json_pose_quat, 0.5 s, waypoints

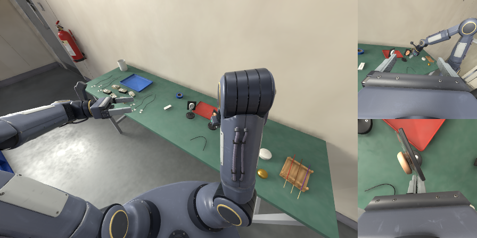R 436 -346 70, 23 -16 -96, -6 -99 15, 2. L 440 111 338, 5 -100 -7, -93 -7 35, 110. Camera 48 -15 674, 63 -13 -77, -20 -98 0
{"right": {"position": [0.436, -0.346, 0.070], "rotation": [0.080, 0.990, -0.020, 0.119], "gripper": 0.002}, "left": {"position": [0.440, 0.111, 0.338], "rotation": [0.552, 0.612, -0.400, 0.401], "gripper": 0.110}}

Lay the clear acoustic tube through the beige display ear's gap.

{"right": {"gripper": 0.028}, "left": {"position": [0.441, 0.111, 0.338]}}
